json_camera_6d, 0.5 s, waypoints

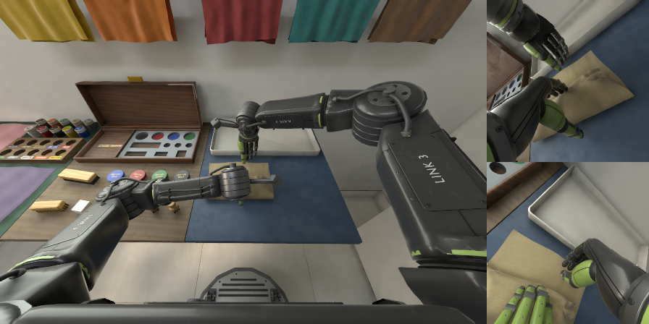R 2 -11 651, 0 87 49, -1 -49 87, 6, tips 15 36 124, 21 57 125, 3 57 125, -12 58 122, -28 60 109. L -10 96 585, 0 65 76, 6 76 -65, 93, tips 15 7 125, 20 -100 125, 4 -101 125, -13 -101 122, -27 -99 105. Base. Head 0 49. Camera 1329, 0 -66 -75
{"right": {"position": [0.002, -0.011, 0.651], "rotation": [-1.000, -0.001, -0.007, -0.006, -0.487, 0.873], "gripper": 0.006, "thumb": [0.015, 0.036, 0.124], "index": [0.021, 0.057, 0.125], "middle": [0.003, 0.057, 0.125], "ring": [-0.012, 0.058, 0.122], "little": [-0.028, 0.060, 0.109]}, "left": {"position": [-0.010, 0.096, 0.585], "rotation": [0.998, -0.040, 0.040, 0.056, 0.756, -0.653], "gripper": 0.093, "thumb": [0.015, 0.007, 0.125], "index": [0.020, -0.100, 0.125], "middle": [0.004, -0.101, 0.125], "ring": [-0.013, -0.101, 0.122], "little": [-0.027, -0.099, 0.105]}, "base": [0.000, 0.000, 0.000], "head": [0.002, 0.850]}

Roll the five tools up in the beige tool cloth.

{"right": {"position": [-0.012, -0.004, 0.659], "rotation": [-1.000, 0.000, -0.007, -0.006, -0.488, 0.873], "gripper": 0.006, "thumb": [0.015, 0.035, 0.124], "index": [0.021, 0.057, 0.125], "middle": [0.003, 0.057, 0.125], "ring": [-0.012, 0.058, 0.122], "little": [-0.028, 0.060, 0.109]}, "left": {"position": [-0.011, 0.099, 0.595], "rotation": [0.998, -0.039, 0.040, 0.056, 0.734, -0.677], "gripper": 0.091, "thumb": [0.015, 0.007, 0.125], "index": [0.020, -0.099, 0.125], "middle": [0.004, -0.100, 0.125], "ring": [-0.013, -0.101, 0.121], "little": [-0.028, -0.100, 0.105]}, "base": [0.000, 0.000, 0.000], "head": [0.002, 0.850]}
